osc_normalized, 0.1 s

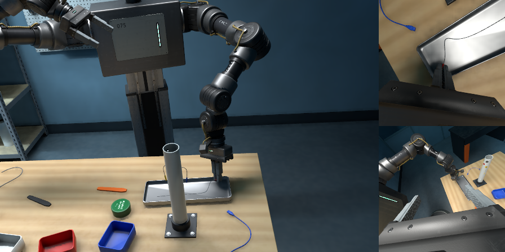R 364 -124 514, 27 77 -57, 91 -40 -11, 110. L 608 178 39, 29 -5 -95, -78 -59 -21, 3. Camera 1480 -37 808, -84 13 -52, 20 98 -8

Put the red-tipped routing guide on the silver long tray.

[0.000, 0.000, 0.000, 0.000, 0.000, 0.000, -1.00, 0.001, 0.005, -0.023, 0.000, 0.000, 0.000, 1.00]
